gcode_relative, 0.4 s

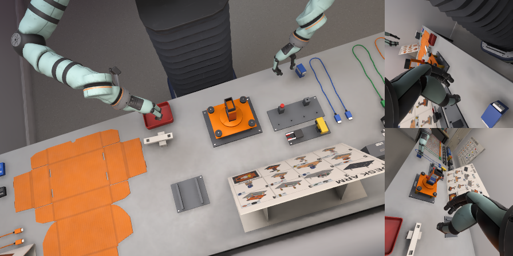R 426 -206 242, -1 0 -100, 54 84 0, 32, tips 13 17 105, 21 61 105, 5 62 105. L 343 284 88, 34 10 -94, -3 99 10, 30, tips 13 -18 105, 20 -60 105, 5 -61 106. Base. Camera 854 -46 1124, -36 -5 -93, 26 95 -15

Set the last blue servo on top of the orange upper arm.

T1 G91 G1 X-0.2 Y0.0 Z0.1 A0.0 B0.0 C0.0 S31.6
T2 G91 G1 X-6.8 Y55.8 Z-3.2 A-5.3 B16.0 C6.2 S29.5
